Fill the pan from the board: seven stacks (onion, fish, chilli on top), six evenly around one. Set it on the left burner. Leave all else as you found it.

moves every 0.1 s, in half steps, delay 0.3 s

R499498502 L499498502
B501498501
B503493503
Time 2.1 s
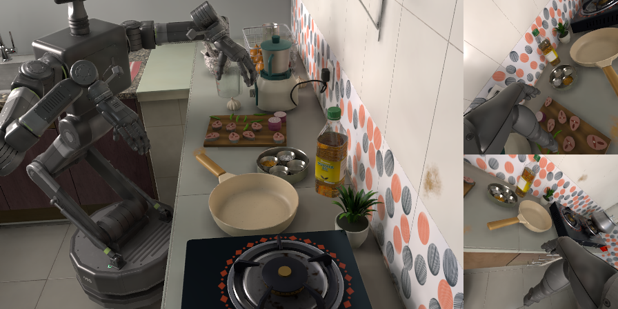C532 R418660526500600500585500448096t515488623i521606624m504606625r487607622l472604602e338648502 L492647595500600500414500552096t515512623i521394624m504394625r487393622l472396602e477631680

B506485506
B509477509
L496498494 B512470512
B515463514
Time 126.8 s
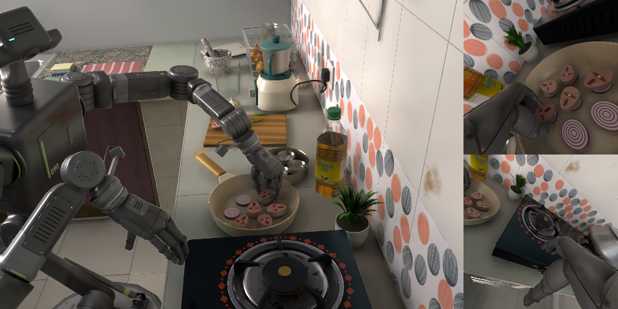C532 R452660419500600500598500480096t515488623i521606624m504606625r487607622l472604602e384648369 L513698509500600500417500555021t515479624i515431626m506457570r490459562l478460556e451644589

L497496501t500503500i500497500
L497480503t500506500i500491499m500500502r500500502l500500501
L495462509500498500500t500504500i500493499l500500502
L487444532500492500500i500495500m500500503r500500502
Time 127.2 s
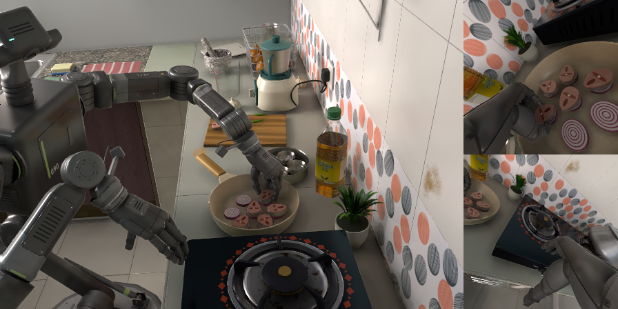C532 R452660419500600500598500480096t515488623i521606624m504606625r487607622l472604602e384648369 L513699509500600500417500555024t515481624i515428626m506457570r490459562l478460556e451644589

L476440558500486500500r500500502l501500502
L470446583500482500500m500500502
L464462595500480500500r500500502
L461480603500480500500
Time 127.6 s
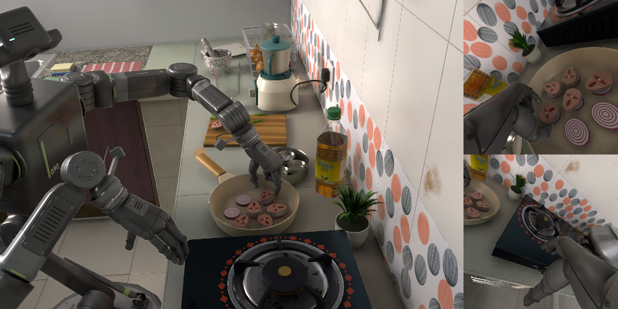C532 R452660419500600500598500480096t515488623i521606624m504606625r487607622l472604602e384648369 L512692511500600500415500553032t515486624i515420625m506457572r490459564l478461558e450642592

L461488603500478500500e435486575
L461494605499478502500e430484571
L459496602499480502500e428488562
L459500604500480500500e420490562
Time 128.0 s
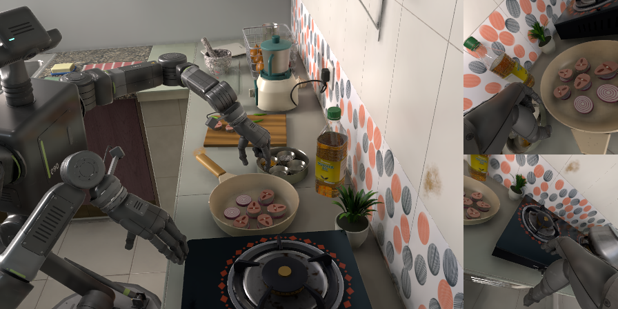C532 R452660419500600500598500480096t515488623i521606624m504606625r487607622l472604602e384648368 L505684529501600500409501541033t515486624i515420626m506457574r490459566l479461559e441638607

L459502602500478500500e421486554
L459502602502478501500
L461500603502480501500
L461500603500480500500
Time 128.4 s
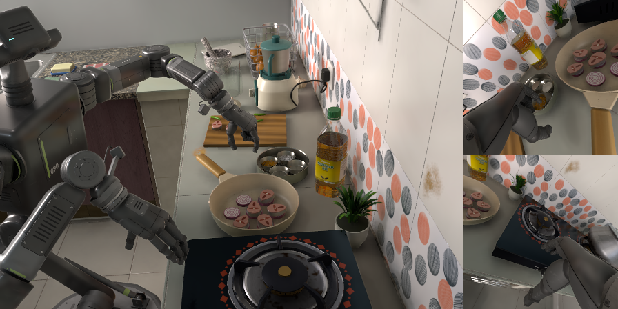C532 R452660419500600500598500480096t515488623i521606624m504606625r487607622l472604602e384648369 L498684548500600500404500529033t515486624i515420626m506457574r490459566l479461559e425635621

L461500605499480502500
L459502602499480502500
L460502600500480500500
L460504600502478501500
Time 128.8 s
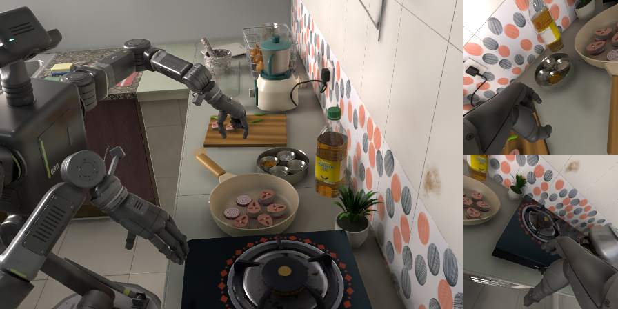C532 R452660419500600500598500480096t515488623i521606624m504606625r487607622l472604602e385648369 L489684573501600500401501512033t515486624i515420626m506457574r490459566l479461559e407632630

L461506603502478501500
L462512601500478500500
L464520595500480500500
L475530570500484500500
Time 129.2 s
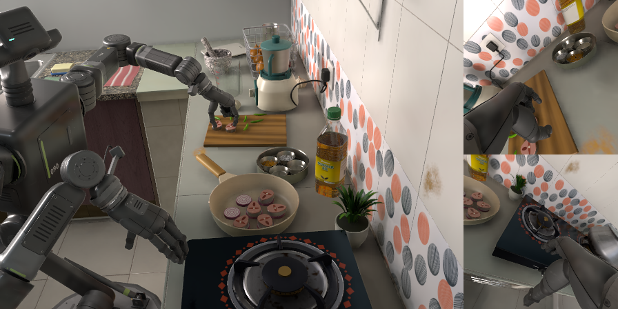C532 R452660419500600500598500480096t515488623i521606624m504606625r487607622l472604602e385648369 L482685592500600500400500499033t515486624i515420626m506457574r490459566l479461559e389629634

L484536541500490500500
L494526517
L499510504502498501500
hold
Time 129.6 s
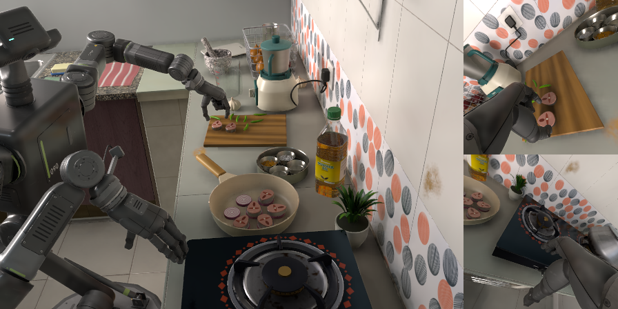C532 R452659419500600500598500480096t515488623i521606624m504606625r487607622l472604602e385648369 L475688612500600500401500484033t515486624i515420626m506457574r490459566l479461559e377625635

L499496497
L499500497t500497501i500503500
L501514498t500495501i500505500
L501528498t500495500i500505500e508510501
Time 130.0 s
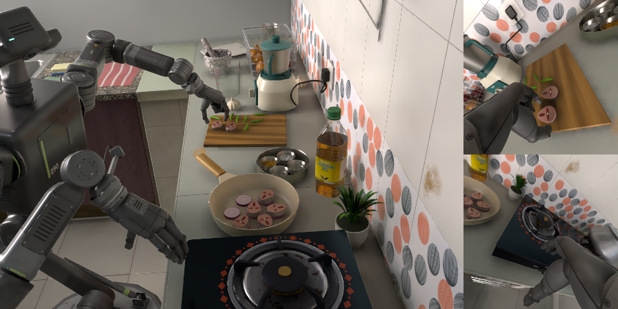C532 R452660419500600500598500480096t515488623i521606624m504606625r487607622l472604602e385648369 L473693616500600500402500480033t515486624i515420626m506457574r490459566l479461559e377625635

L501526498t500495500i500506500
L503514499t500495500i500506500
Lt500496500i500506500
Lt500495500i500506500
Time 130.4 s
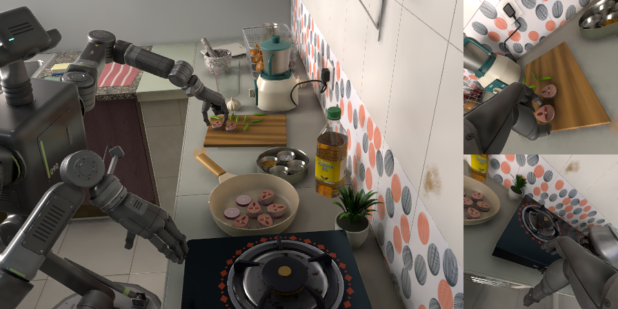C532 R452659419500600500598500480096t515488623i521606624m504606625r487607622l472604602e385648369 L473696616500600500402500480027t515482625i515424626m506457574r490459566l479461559e377626635

Lt500496499i500505499r500500499
Li501504499m500500498r500500498l500500499
Lr500500497l500500498
Lm500500497l500500498
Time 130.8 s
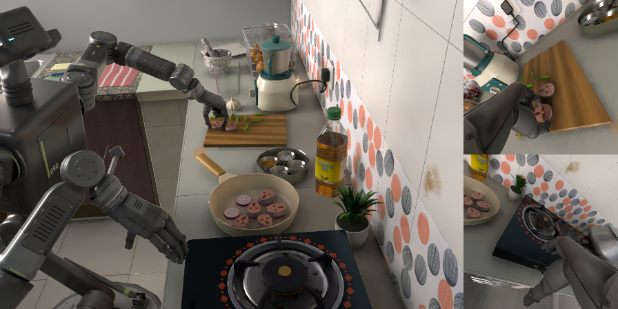C532 R452660419500600500598500480096t515488623i521606624m504606625r487607622l472604602e385648369 L474698616500600500402500480021t515478625i515429626m506457574r490459566l479461559e378626635

L499490497
L499480497
L501462498
L501452498
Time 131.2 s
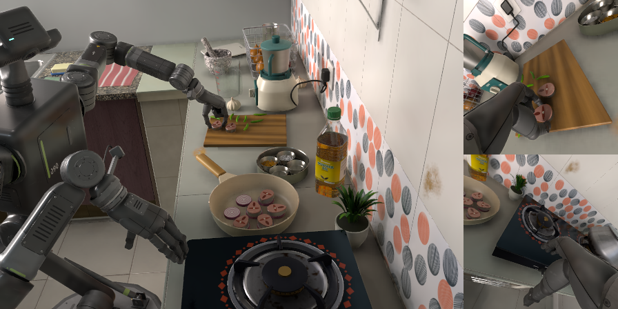C532 R452660419500600500598500480096t515488623i521606624m504606625r487607622l472604602e385648369 L473698616500600500402500480021t515479624i515430626m507457572r490459564l479461557e378626635

L499464497
hold
hold
hold
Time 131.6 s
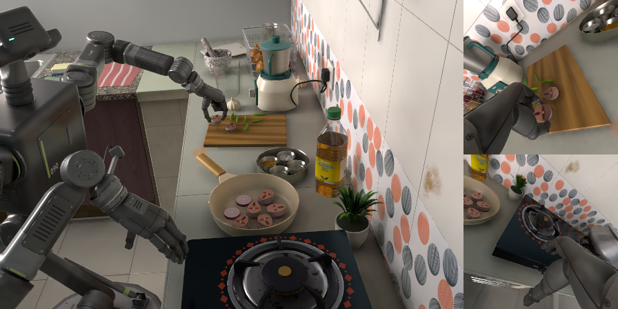C532 R452659419500600500598500480096t515488623i521606624m504606625r487607622l472604602e385648369 L474691616500600500402500480020t515479624i515430626m507457571r490460563l479461557e376626635

hold
hold
L503498497
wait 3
L506486468500496500500t501497499i500503499m500499499r500500499l500500499
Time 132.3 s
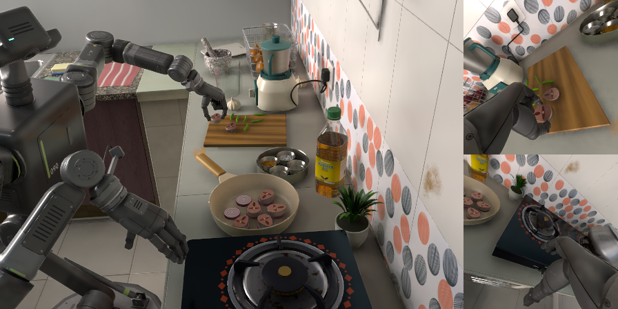C532 R452659419500600500598500480096t515488623i521606624m504606625r487607622l472604602e385648369 L474690615500600500402500480020t515479624i515430626m507457571r490460563l479461557e376626635

L513474435500492500500
L519470405500490500500
L524474392500488500500
L524480384500486500500
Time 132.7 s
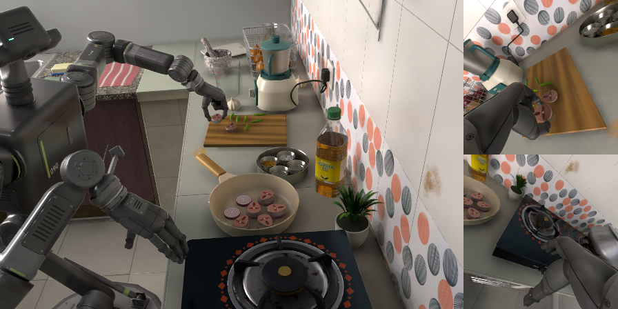C532 R452659419500600500598500480096t515488623i521606624m504606625r487607622l472604602e385648369 L474689612500600500402500479021t515479624i515430625m507456570r490460563l478460556e377626635

L524486386500488500500
L524492386500488500500
L524494386500488500500e622520457
L524496386500488500500
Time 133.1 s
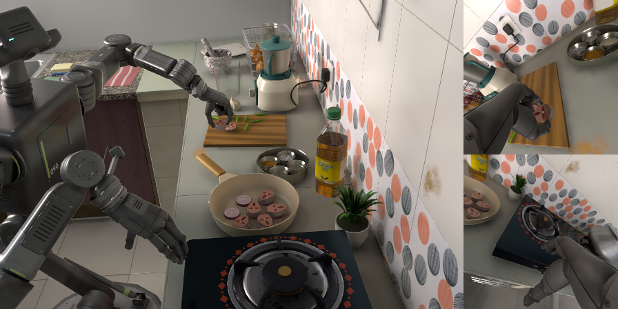C532 R452660419500600500598500480096t515488623i521606624m504606625r487607622l472604602e385648369 L478685593500600500404500471021t515479624i515430625m507456570r490460562l478461556e392629634

L526494386500488500500
L524498386500488500500
L522496385500488500500
L522496385500488500500
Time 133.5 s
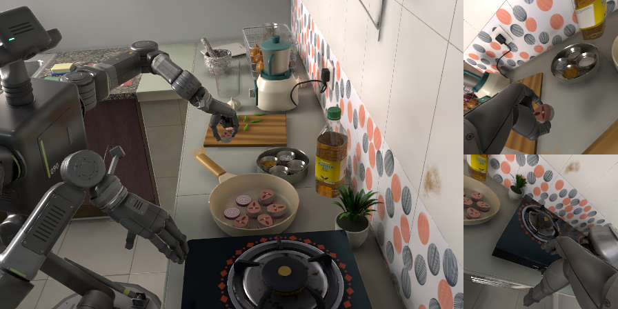C532 R452660419500600500598500480096t515488623i521606624m504606625r487607622l472604602e385648369 L484684566500600500408500462021t515479624i515430625m507456570r490460562l478461556e416634626

L524496386500488500500e592508396
L523496387500488500500e581504390
L521496387500488500500e570500386
L520506389500488500500e559490387
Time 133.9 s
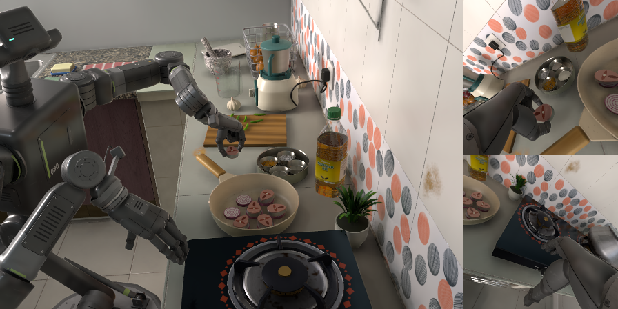C532 R452660419500600500598500480096t515488623i521606624m504606625r487607622l472604602e385648369 L489683542500600500411500454021t515479624i515430625m507456570r490460562l478461556e439638608

L519520393501488498500e548480388
L516546415501490498500e532492410
L511564442498494499500e516516434
L504564474498496499500e505528466
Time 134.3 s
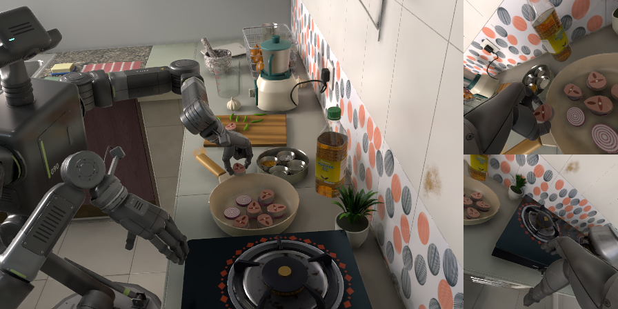C532 R452660419500600500598500480096t515488623i521606624m504606625r487607622l472604602e385648369 L494684519500600500416500446021t515479624i515430625m507456570r490460562l478461556e454637585

L500546494
L499524502
hold
hold
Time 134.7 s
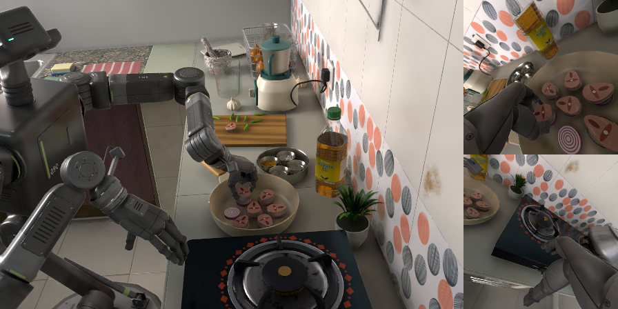C532 R452660418500600500598500480096t515488623i521606624m504606625r487607622l472604602e384647369 L496695508500600500418500442021t516479624i515430625m507456570r490460562l478461556e458639570

hold
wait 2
L496496505
hold
hold
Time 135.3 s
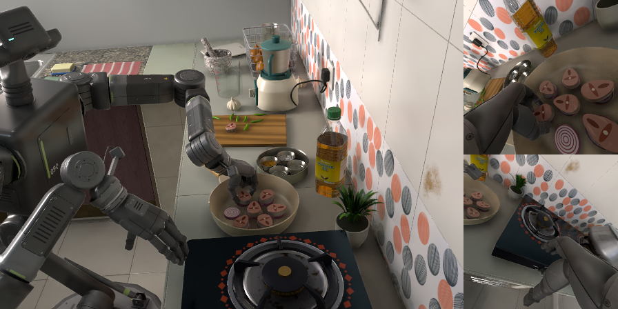C532 R452660419500600500598500480096t515488623i521606624m504606625r487607622l472604602e384648369 L496698508501600500418500442021t516479624i515430625m507456570r490460562l478461556e458641570

hold
L499500502t499498500
L499502502t500499500i500501500
Lt500501500i500499500
Li500498500
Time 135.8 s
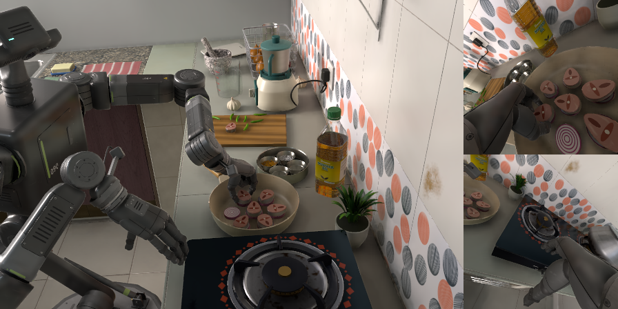C532 R452660419500600500598500480096t515488623i521606624m504606625r487607622l472604602e384648369 L496698508500600500418500442021t516479624i515430625m507456570r490460562l478461556e458641570

Lt500502500i500498500
L497494501t500503500i500497500
L497480503t500506500i500494500m500500501r500500501l500500501
L498460512500504500500t500504500i500494500m500500503r500500502l500500502
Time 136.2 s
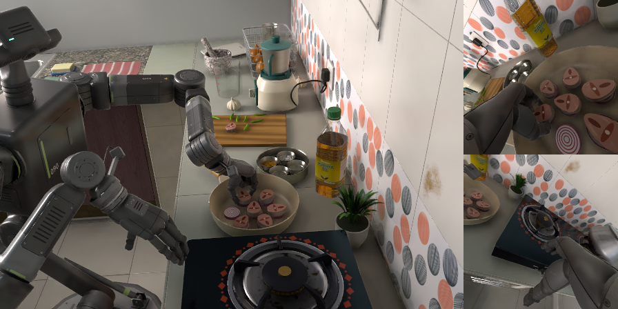C532 R452660419500600500598500480096t515488623i521606624m504606625r487607622l472604602e384648369 L496699508500600500418500442023t515480624i515428625m507456570r490460562l478461556e458641570

L495442539500510500500t500503500m500500503
L492434567500516500500m500500503r500500502l501500502
L490446594499522502500r500500502e465464604
L490464606499526502500e449470616
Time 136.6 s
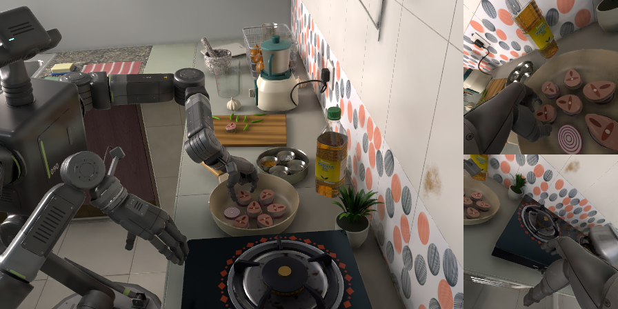C532 R452660419500600500598500480096t515488623i521606624m504606625r487607622l472604602e384648369 L496695509500600500418500443031t515485624i515423625m507456571r490460563l478461557e458639571

L487478614500526500500
L487484614500526500500
L486492616500526500500
L488494616500528500500
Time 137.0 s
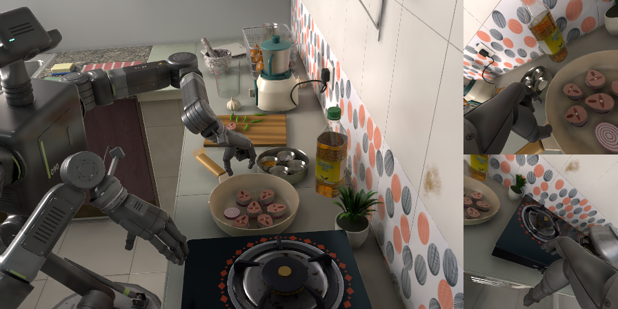C532 R452660419500600500598500480096t515488623i521606624m504606625r487607622l472604602e384648369 L495685526500600500410500456032t515486624i515421625m507456574r490460566l479461559e451632592

L488496616500528500500
L488498618500526500500
L486500616500526500500
L486498616500526500500
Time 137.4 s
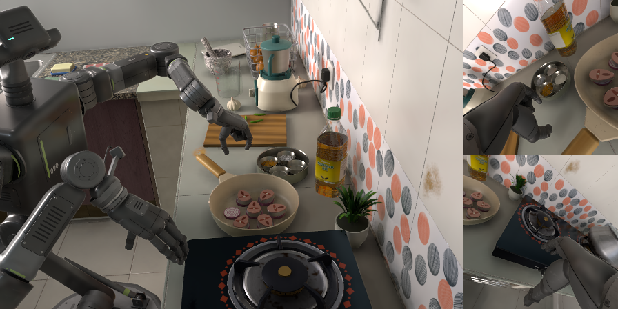C532 R452660419500600500598500480096t515488623i521606624m504606625r487607622l472604602e384647369 L492683549500600500404500474032t515486624i515421625m507456574r490460566l479461559e433632615

L487496614500526500500
L487498614500528500500
L487500614500528500500
L489500614500526500500e429500516
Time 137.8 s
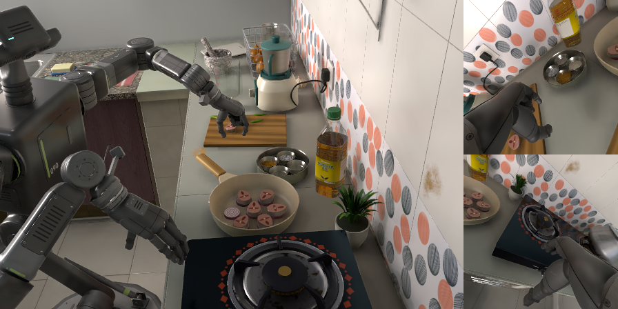C532 R452660419500600500598500480096t515488623i521606624m504606625r487607622l472604602e384648369 L490683574500600500400500492032t515486624i515421625m507456574r490460566l479461559e410631629

L489512608503524499500e447504512
L490530592503522499500e465506505
L494544555500516500500
L497554522
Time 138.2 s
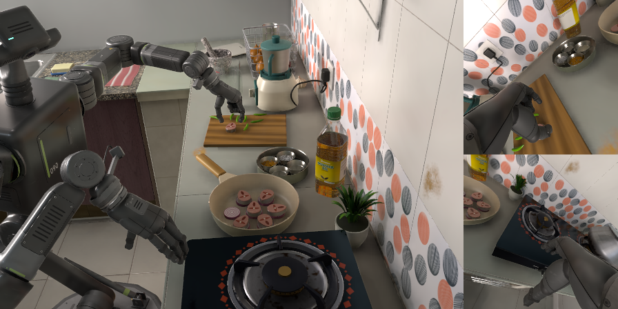C532 R452660419500600500598500480096t515488623i521606624m504606625r487607622l472604602e384648369 L488683594500600499400500509032t515486624i515421625m507456574r490460566l479461559e392630634

L500534500
hold
hold
L499498497
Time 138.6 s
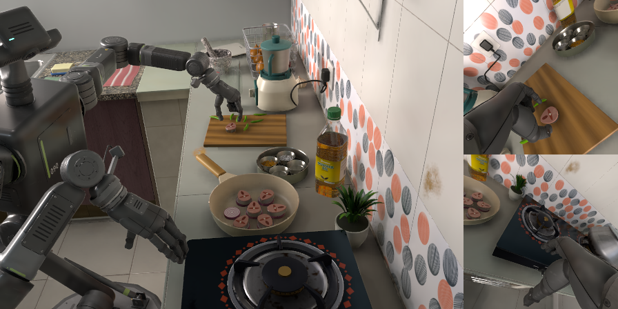C532 R452659419500600500598500480096t515488623i521606624m504606625r487607622l472604602e385648369 L486691611500600499402500522032t515486624i515421625m507456574r490460566l479461559e388631635

L499500497t500497500i500503500
L499514497t500495500i500505500
L499528497t500495500i500505500
L501526498t500496500i500505500
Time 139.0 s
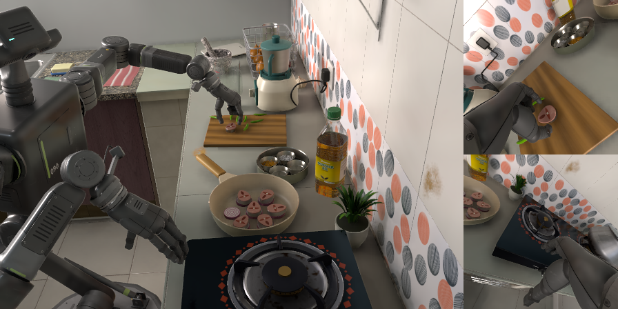C532 R452660419500600500598500480096t515488623i521606624m504606625r487607622l472604602e385648369 L486693610500600500402500522032t515486624i515421625m507456574r490460566l479461559e389631635

L501514498t500496500i500505500
Li500505500
L499500497t500496500i500505500
Lt500499500i500502500
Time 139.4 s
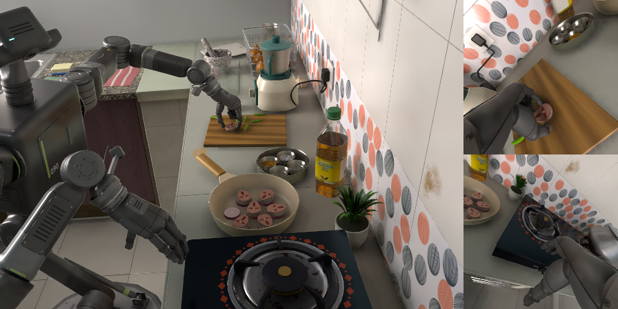C532 R452660419500600500598500480096t515488623i521606624m504606625r487607622l472604602e385648369 L486697610500600499402500522025t515481624i515426625m507456574r490460566l479461559e390631634

Lt500498499i500503499m500500499r500500499l500500499
Lt500496499i500504499m500500498r500500498l500500498
L498498499m500500497r500500497
L498490499t500496500
L500480500
L501462498
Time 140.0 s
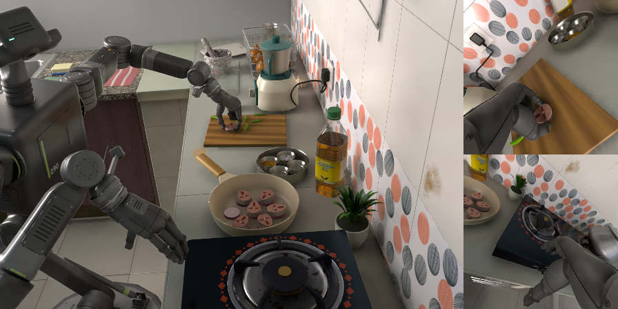C532 R452660419500600500598500480096t515488623i521606624m504606625r487607622l472604602e385648369 L486698610500600500402500522021t515479624i515430625m507456572r490460564l479461558e390631634

L499452497
L499462497
hold
hold
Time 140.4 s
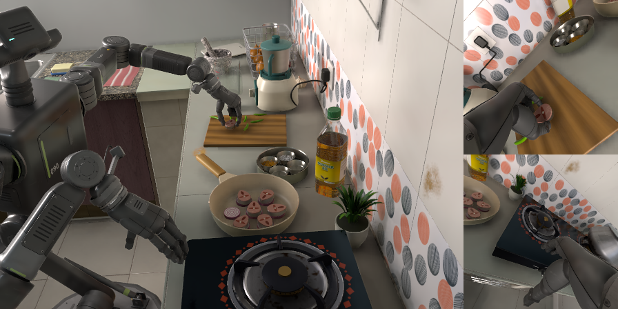C532 R452660419500600500598500480096t515488623i521606624m504606625r487607622l472604602e385648369 L486693610500600500402500522021t515478624i515430625m507456571r490460563l479461557e389631635

hold
hold
hold
L501498496
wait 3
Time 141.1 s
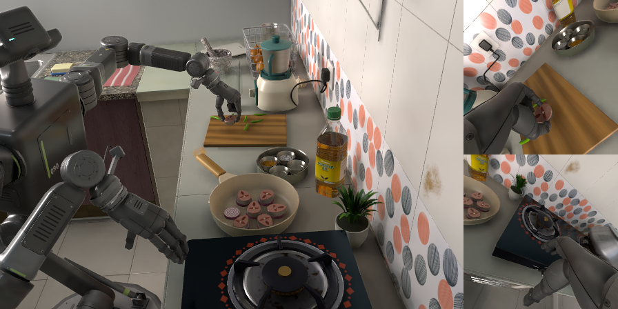C532 R452660419500600500598500480096t515488623i521606624m504606625r487607622l472604602e385648369 L486690610500600500402500522021t515478624i515430625m507456571r490460563l479461557e388631635

L499486470500510500500
L499476439500522500500
L500472411503532499500
L500476399502536501500
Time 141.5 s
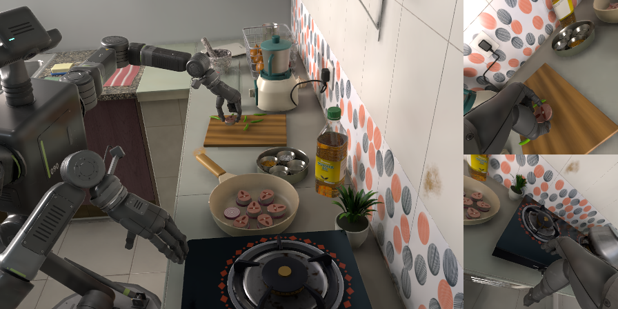C532 R452660419500600500598500480096t515488623i521606624m504606625r487607622l472604602e385648369 L487690610500600500402500522021t515478624i515430625m507456571r490460563l479461557e389631635

L498482392500536500500
L499486390498538499500
L499490390500538500500
L499492390500538500500
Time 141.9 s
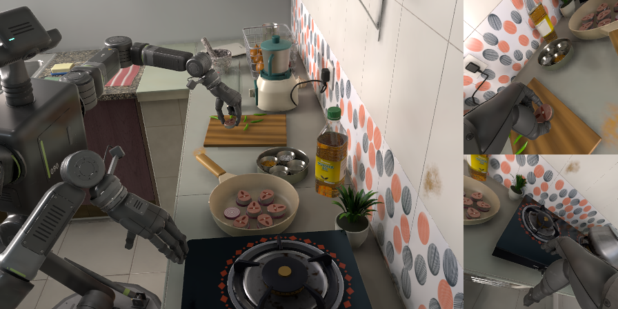C532 R452660419500600500598500480096t515488623i521606624m504606625r487607622l472604602e385648369 L487686594500600501409500541021t515478624i515430625m507456571r490460563l479461557e393631634

L500494388500536500500e568496479
L501496391500536500500
L501494391498536499500
L498498392497538501500
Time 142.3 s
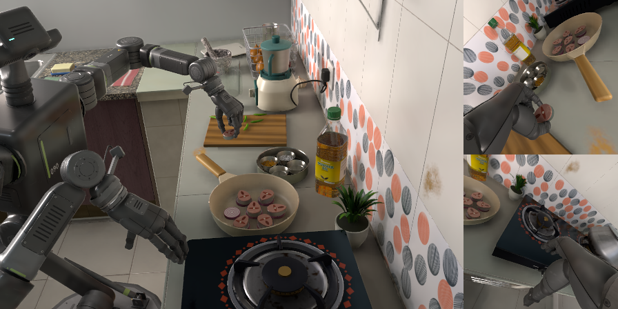C532 R452660419500600500598500480096t515488623i521606624m504606625r487607622l472604602e385648369 L487684574500600501421500561021t515478624i515430625m507456571r490460563l479461557e405632631

L499496390500538500500
L499496390500536500500
L497496389500536500500
L499498390498536499500e575500434
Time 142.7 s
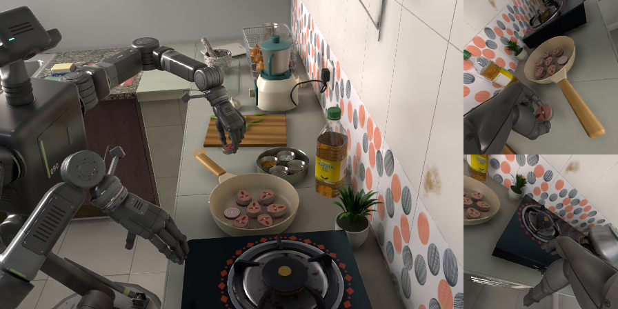C532 R452660419500600500598500480096t515488623i521606624m504606625r487607622l472604602e385648369 L487684551500600500440500580020t515478624i515430625m507456571r490460563l479461557e420631624

L499502390498538499500e573500427
L498506392498538499500e568506422
L498516394500538500500e564514416
L498526400501534498500e556520413
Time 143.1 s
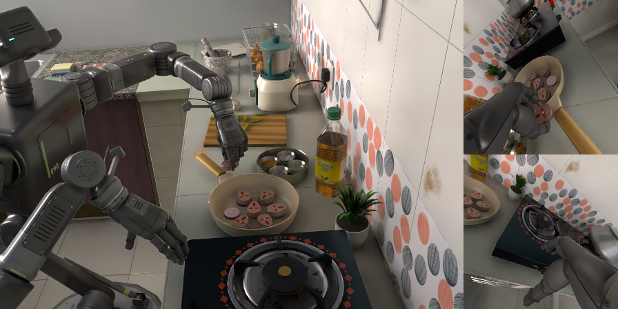C532 R452660419500600500598500480096t515488623i521606624m504606625r487607622l472604602e385648369 L487684526500600500466500594020t515478624i515430625m507456571r490460563l479461557e436632612

L499544415500530500500e543528424
L499556434498526499500
L499552466498516499500
L497538489
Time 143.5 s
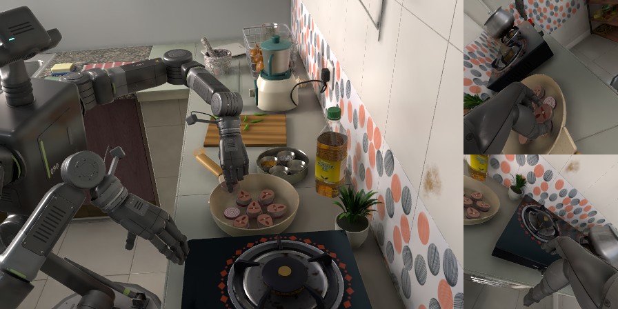C532 R452660419500600500598500480096t515488623i521606624m504606625r487607622l472604602e384648369 L487687504500600501492499600020t515478624i515430625m507456571r490460563l479461557e449634595

L497518501
hold
L499498502
hold
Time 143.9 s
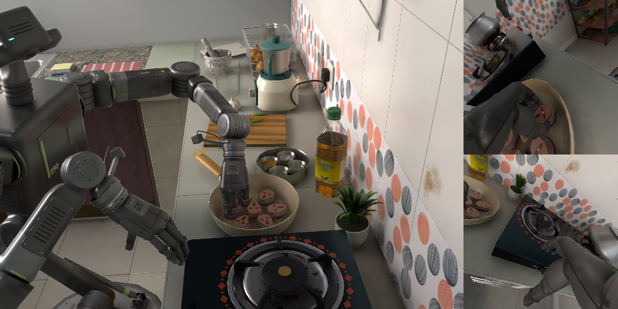C532 R452660419500600500598500480096t515488623i521606624m504606625r487607622l472604602e384647369 L487698494500600500505500600020t515478624i515430625m507456571r490460563l479461557e453640585

hold
hold
L497496501
L497496503
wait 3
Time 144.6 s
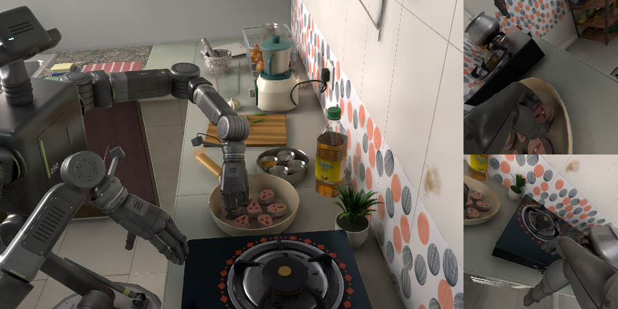C532 R452660419500600500598500480096t515488623i521606624m504606625r487607622l472604602e384647369 L487699494500600500505500600020t515478624i515430625m507456571r490460563l479461557e453641585

Lt500498500i501502500
L499500502t500501500i500501500
Li500499500
Lt500502500i500498500
Lt500502500i500497500
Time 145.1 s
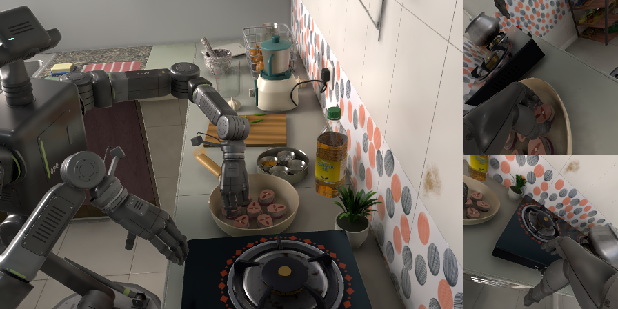C532 R452660419500600500598500480096t515488623i521606624m504606625r487607622l472604602e384647369 L487698495500600500505500600021t515479624i515430625m507456571r490460563l479461557e453641586

L497496501t500503500i500497500
L497480501t500506500i500493500m500500501r500500501l500500501
L499458502t500505500m500500502r500500502l500500502
L499430508t500503500m500500503
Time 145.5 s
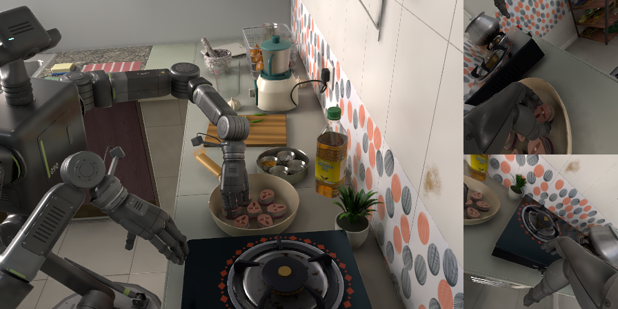C532 R452660419500600500598500480096t515488623i521606624m504606625r487607622l472604602e384647369 L487699495500600500505500600024t515481624i515427626m507456571r490460563l479461557e453641586

L500416519r500500502e497458514
L501428534
L502458543
L502482532
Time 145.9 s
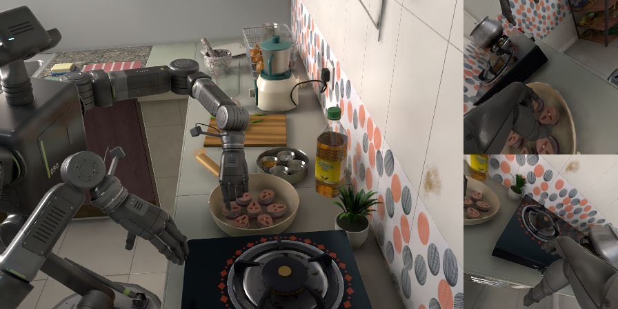C532 R452660419500600500598500480096t515488623i521606624m504606625r487607622l472604602e384647369 L487691495500600500505500600032t515486624i515421626m507456573r490460565l478461559e453638587

L499494515
hold
hold
hold
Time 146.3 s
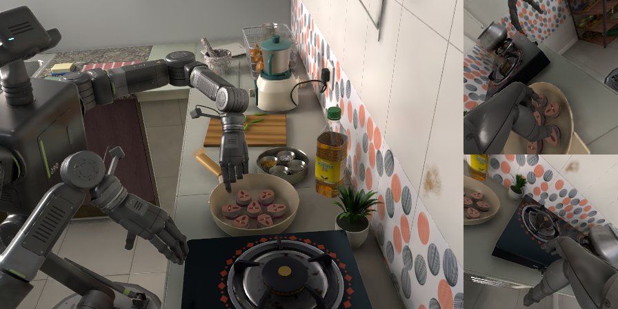C532 R452660419500600500598500480096t515488623i521606624m504606625r487607622l472604602e384648369 L487681502500600500505500600033t515486624i515421625m507456574r490460566l478461559e451633592

hold
Lt500501500i500498500
Lt500506501i500492501
Lt500515501i500483501
Lt500521499i500478498
Lt501519498i501483497
